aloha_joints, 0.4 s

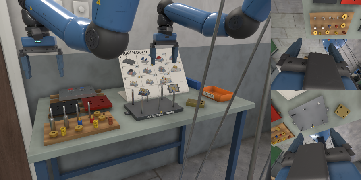R joints -27 26 82 0 -109 27, 530 13 244, 0 0 -100, 0 -100 0, 94. L joints 40 14 101 0 -115 -40, 404 493 243, 0 0 -100, 0 -100 0, 94. Torso joints 845. Base. Camera -267 334 384, 93 -21 -31, -23 -97 -1
[0.707, 0.244, 1.761, 0.000, -2.006, -0.707, 1.00, -0.468, 0.457, 1.439, 0.000, -1.896, 0.468, 1.00, 0.845, 0.000, 0.000, 0.000]

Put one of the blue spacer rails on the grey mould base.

[0.707, 0.247, 1.756, 0.000, -2.004, -0.707, 1.00, -0.470, 0.459, 1.435, -0.001, -1.895, 0.469, 1.00, 0.845, 0.071, -0.085, 0.179]
